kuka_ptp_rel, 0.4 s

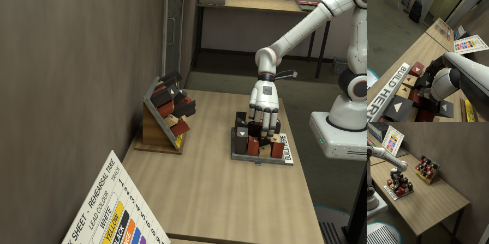R joints -1 3 133 34 61 -137, 423 140 99, 1 0 -100, 7 100 0, 38, tips 21 36 177, 34 95 178, 9 96 178, -15 61 80, -31 59 72. Torso joints 508. Base. Camera 724 1580 814, 1 -90 -44, -100 -4 6

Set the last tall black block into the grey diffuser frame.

PTP_REL {A1 0.08, A2 -2.64, A3 -0.85, A4 -2.88, A5 2.80, A6 2.37}
GRIP(46.8)
SET_thumb({thumb_x -0.1, thumb_y -4.8, thumb_z 0.2})
SET_index({index_x 0.1, index_y 3.9, index_z 0.1})
SET_middle({middle_x 0.1, middle_y 4.2, middle_z 0.2})
SET_ring({ring_x 0.6, ring_y -3.9, ring_z 4.9})
SET_little({little_x 0.0, little_y -3.5, little_z 4.5})
